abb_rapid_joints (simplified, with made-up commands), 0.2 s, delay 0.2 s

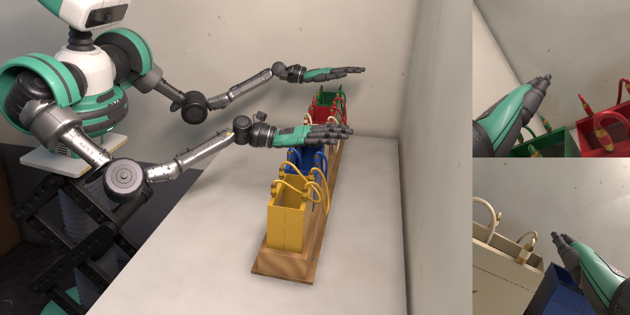R joints 56 9 -52 79 -23 -52 71, 709 24 149, 69 12 -71, 72 -6 69, 29, tips 55 104 74, 27 144 96, 4 153 102, -18 145 97, -40 123 85. L joints 43 26 9 79 42 -41 -13, 718 415 202, 69 -10 -71, -72 -10 -69, 30, tips 55 -104 74, 27 -143 97, 4 -154 102, -17 -145 97, -40 -123 85. Torso joints 248. Base. Camera 798 -1056 641, -26 87 -42, 96 28 -1
T_ROB_R: MoveAbsJ [55.9,8.6,-52.2,79.1,-23.1,-51.6,70.8], v10, fine, tool0;
T_ROB_R: g_MoveTo 29.2;
T_ROB_R: Set_thumb [55.1,104.3,74.1];
T_ROB_R: Set_index [26.7,143.6,96.5];
T_ROB_R: Set_middle [4.3,153.2,102.0];
T_ROB_R: Set_ring [-17.8,145.0,97.1];
T_ROB_R: Set_little [-39.9,123.2,84.9];
T_ROB_L: MoveAbsJ [42.5,26.3,8.9,79.1,41.9,-40.9,-13.0], v10, fine, tool0;
T_ROB_L: g_MoveTo 29.5;
T_ROB_L: Set_thumb [55.1,-103.9,74.1];
T_ROB_L: Set_index [26.7,-143.4,97.0];
T_ROB_L: Set_middle [4.3,-153.5,101.9];
T_ROB_L: Set_ring [-17.4,-145.1,97.3];
T_ROB_L: Set_little [-39.8,-122.9,85.0];
Set_torso [248.5];
Set_base [0.0,0.0,0.0];

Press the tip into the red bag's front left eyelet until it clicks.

T_ROB_R: MoveAbsJ [55.4,8.2,-53.2,75.4,-25.7,-48.8,74.4], v80, fine, tool0;
T_ROB_R: Set_thumb [55.2,104.7,74.3];
T_ROB_R: Set_index [26.8,143.6,96.4];
T_ROB_R: Set_middle [4.0,153.2,101.6];
T_ROB_R: Set_ring [-17.6,145.2,97.0];
T_ROB_R: Set_little [-40.0,123.4,84.6];
T_ROB_L: MoveAbsJ [43.2,26.2,8.6,78.0,41.9,-40.6,-13.4], v30, fine, tool0;
T_ROB_L: g_MoveTo 29.7;
T_ROB_L: Set_index [27.2,-143.8,96.8];
T_ROB_L: Set_middle [4.4,-153.6,101.7];
T_ROB_L: Set_ring [-17.4,-145.2,97.2];
T_ROB_L: Set_little [-39.7,-123.0,84.9];
Set_torso [247.5];
Set_base [-0.1,0.1,0.0];
